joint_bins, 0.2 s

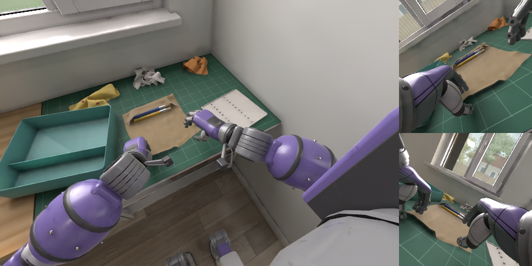R joints 15 46 -25 134 0 -37 48, 430 -123 72, 43 29 -85, 84 22 50, 35, tips 15 22 124, 21 72 125, 4 72 125, -13 73 122. L joints 50 31 -62 125 -3 -89 72, 424 42 22, 11 -8 -99, -99 -6 -11, 35, tips 15 -21 124, 21 -72 125, 4 -72 125, -13 -72 122. Torso joints 431. Base. Head -23 56. Camera 151 -28 501, 51 -22 -83, -40 -92 0

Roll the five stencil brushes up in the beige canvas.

128 128 128 128 128 128 128 93 128 128 128 128 128 128 128 128 128 128 128 128 132 125 134 120 146 125 122 95 128 128 128 128 128 128 128 128 128 128 128 128 128 128 128 128 128 128
